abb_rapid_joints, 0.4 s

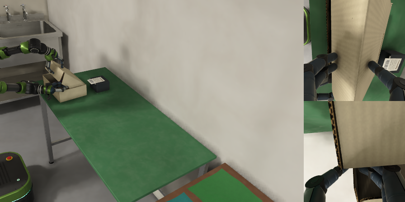R joints -27 -7 72 -99 -65 24, 562 -150 114, 100 6 -7, -6 100 -1, 17, tips 0 -18 145, 12 17 147, -12 16 147. L joints -36 9 99 -37 -63 -137, 563 -24 194, 29 2 -96, 95 6 29, 60, tips 0 36 146, 12 -41 147, -12 -41 147. Torso joints 795. Base. Camera -20 -1814 1071, 54 66 -52, 80 -59 9
T_ROB_R: MoveAbsJ [-26.8,-7.0,71.7,-99.2,-65.1,23.9], vmax, fine, tool0;
T_ROB_R: g_MoveTo 16.6;
T_ROB_R: Set_thumb [0.0,-17.6,145.0];
T_ROB_R: Set_index [11.5,16.6,147.2];
T_ROB_R: Set_middle [-11.5,15.6,146.7];
T_ROB_L: MoveAbsJ [-36.0,8.6,98.7,-36.8,-62.9,-137.2], vmax, fine, tool0;
T_ROB_L: g_MoveTo 59.6;
T_ROB_L: Set_thumb [0.0,35.8,145.7];
T_ROB_L: Set_index [11.5,-40.8,146.9];
T_ROB_L: Set_middle [-11.5,-41.1,146.8];
Set_torso [794.8];
Set_base [0.0,0.0,0.0];

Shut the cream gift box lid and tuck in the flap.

T_ROB_R: MoveAbsJ [-30.5,-12.7,77.5,-97.6,-68.3,23.4], vmax, fine, tool0;
T_ROB_R: Set_thumb [0.0,-18.1,144.8];
T_ROB_R: Set_index [11.5,16.5,147.2];
T_ROB_R: Set_middle [-11.5,15.2,146.4];
T_ROB_L: MoveAbsJ [-35.9,8.8,98.4,-36.8,-62.8,-137.3], vmax, fine, tool0;
T_ROB_L: g_MoveTo 58.7;
T_ROB_L: Set_thumb [0.0,36.2,145.6];
T_ROB_L: Set_index [11.5,-39.6,146.9];
T_ROB_L: Set_middle [-11.5,-39.8,146.8];
Set_base [0.0,0.2,0.0];
